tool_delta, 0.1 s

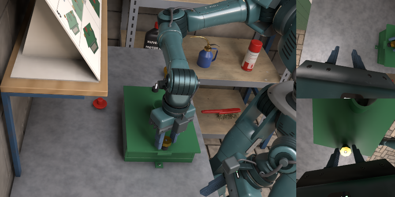R 146 702 646, 0 100 1, 83 0 55, 40. L 227 666 443, -53 85 -1, -2 0 100, 40. Base. Camera 819, 9 65 75, 99 -14 0

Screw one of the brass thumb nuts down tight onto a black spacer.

R500500500500500500506
